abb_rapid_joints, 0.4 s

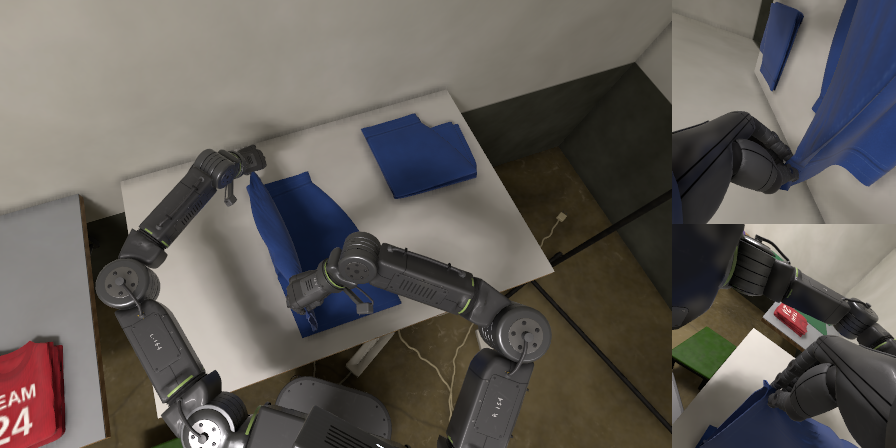R joints 109 13 -83 98 138 -64 -36, 319 122 269, -12 6 -99, -51 86 11, 0, tips 13 31 104, 18 42 106, 3 44 107, -11 38 102, -24 40 92. L joints 107 57 -107 75 94 -48 -40, 660 383 164, 32 39 -86, -67 74 8, 0, tips 13 -33 104, 17 -46 105, 3 -42 106, -11 -39 103, -23 -39 91. Torso joints 619. Base. Camera 176 22 1080, 39 10 -92, 27 -96 1
T_ROB_R: MoveAbsJ [109.0,13.2,-82.8,98.4,137.9,-64.1,-36.2], vmax, fine, tool0;
T_ROB_R: g_MoveTo 0.0;
T_ROB_R: Set_thumb [12.9,30.5,104.2];
T_ROB_R: Set_index [18.1,42.1,105.5];
T_ROB_R: Set_middle [3.4,43.6,106.8];
T_ROB_R: Set_ring [-10.9,38.4,102.2];
T_ROB_R: Set_little [-23.5,40.0,92.2];
T_ROB_L: MoveAbsJ [107.1,56.5,-106.7,75.2,94.0,-48.0,-39.9], vmax, fine, tool0;
T_ROB_L: g_MoveTo 0.0;
T_ROB_L: Set_thumb [12.7,-33.1,104.2];
T_ROB_L: Set_index [17.4,-46.0,105.3];
T_ROB_L: Set_middle [3.3,-41.9,106.0];
T_ROB_L: Set_ring [-10.5,-38.6,102.6];
T_ROB_L: Set_little [-23.4,-39.4,91.3];
Set_torso [618.7];
Set_base [0.0,0.0,0.0];

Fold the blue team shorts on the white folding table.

T_ROB_R: MoveAbsJ [109.2,13.0,-82.7,98.4,137.9,-64.1,-36.0], vmax, fine, tool0;
T_ROB_R: Set_thumb [19.7,72.2,75.0];
T_ROB_R: Set_index [14.2,14.8,88.4];
T_ROB_R: Set_middle [4.5,27.4,97.2];
T_ROB_R: Set_ring [-10.6,38.0,101.8];
T_ROB_R: Set_little [-23.5,40.4,92.2];
T_ROB_L: MoveAbsJ [107.3,56.7,-106.7,75.4,94.0,-48.1,-39.9], vmax, fine, tool0;
T_ROB_L: Set_thumb [20.2,-75.1,74.0];
T_ROB_L: Set_index [15.8,-21.5,91.4];
T_ROB_L: Set_middle [4.7,-26.5,96.8];
T_ROB_L: Set_ring [-10.5,-38.8,102.5];
T_ROB_L: Set_little [-23.5,-39.3,91.3];
Set_base [-0.1,0.0,0.0];
